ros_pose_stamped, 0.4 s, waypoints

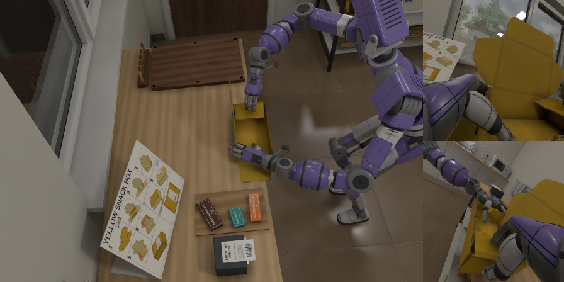R 558 -111 76, 5 16 -99, 37 92 16, 49, tips 15 15 124, 21 79 126, 4 79 125, -12 79 122. L 633 79 31, 31 -82 -48, -89 -6 -46, 90, tips 27 5 124, 21 -100 125, 4 -100 126, -12 -100 122. Base. Camera 733 1101 1429, 2 -61 -80, -100 6 -7
right_pose: {position: {x: 0.5585, y: -0.1112, z: 0.0760}, orientation: {x: 0.189, y: 0.978, z: 0.082, w: 0.012}}
right_gripper: {position: 0.0490}
right_thumb: {thumb_x: 0.0150, thumb_y: 0.0150, thumb_z: 0.1242}
right_index: {index_x: 0.0209, index_y: 0.0790, index_z: 0.1255}
right_middle: {middle_x: 0.0042, middle_y: 0.0790, middle_z: 0.1247}
right_ring: {ring_x: -0.0124, ring_y: 0.0792, ring_z: 0.1218}
left_pose: {position: {x: 0.6327, y: 0.0787, z: 0.0305}, orientation: {x: 0.548, y: -0.665, z: 0.480, w: 0.164}}
left_gripper: {position: 0.0903}
left_thumb: {thumb_x: 0.0266, thumb_y: 0.0053, thumb_z: 0.1235}
left_index: {index_x: 0.0212, index_y: -0.1004, index_z: 0.1254}
left_middle: {middle_x: 0.0042, middle_y: -0.0996, middle_z: 0.1257}
left_ring: {ring_x: -0.0121, ring_y: -0.0995, ring_z: 0.1220}
base: {forward: 0.0000, left: 0.0000, turn_left: 0.000}

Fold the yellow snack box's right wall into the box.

right_pose: {position: {x: 0.5740, y: -0.1057, z: 0.0701}, orientation: {x: 0.049, y: 0.996, z: 0.077, w: -0.003}}
right_gripper: {position: 0.0353}
right_thumb: {thumb_x: 0.0150, thumb_y: 0.0213, thumb_z: 0.1242}
right_index: {index_x: 0.0209, index_y: 0.0696, index_z: 0.1256}
right_middle: {middle_x: 0.0042, middle_y: 0.0710, middle_z: 0.1251}
right_ring: {ring_x: -0.0124, ring_y: 0.0709, ring_z: 0.1218}
left_pose: {position: {x: 0.6292, y: 0.0752, z: 0.0187}, orientation: {x: 0.546, y: -0.671, z: 0.476, w: 0.157}}
left_gripper: {position: 0.0960}
left_thumb: {thumb_x: 0.0115, thumb_y: 0.0164, thumb_z: 0.1201}
left_index: {index_x: 0.0219, index_y: -0.0976, index_z: 0.1262}
left_middle: {middle_x: 0.0042, middle_y: -0.0998, middle_z: 0.1257}
left_ring: {ring_x: -0.0121, ring_y: -0.0997, ring_z: 0.1220}
base: {forward: 0.0001, left: 0.0000, turn_left: 0.000}
